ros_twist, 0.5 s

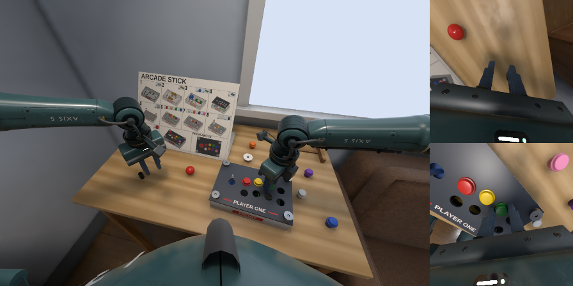R 395 -166 70, 0 0 -100, 66 -75 0, 27. L 428 212 92, 0 -1 -100, -64 77 0, 27. Base. Camera 112 2 512, 72 2 -69, 3 -100 0

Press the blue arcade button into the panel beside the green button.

right_twist: {linear: {x: 0.001, y: 0.002, z: 0.000}, angular: {x: 0.00, y: 0.00, z: 0.00}}
right_gripper: {position: 0.027}
left_twist: {linear: {x: 0.000, y: 0.000, z: 0.000}, angular: {x: 0.00, y: 0.00, z: 0.00}}
left_gripper: {position: 0.027}
cmd_vel: {linear: {x: 0.000, y: 0.000}, angular: {z: 0.000}}
